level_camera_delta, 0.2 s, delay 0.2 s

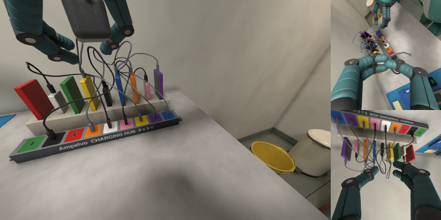R -116 13 193, -44 64 64, -82 0 -57, 31, tips 0 -25 146, 12 24 147, -12 23 147. L -347 -123 136, 60 76 23, -22 44 -87, 0, tips 0 6 130, 12 -4 131, -12 -3 131. Base. Head 0 33. Camera 257, 0 54 84, 100 0 0

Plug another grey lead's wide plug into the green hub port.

R500500500500500500501t500500500i500500500m500500500 L516482519500500500500t500493495i500506496m500506496 B500500500 E500500
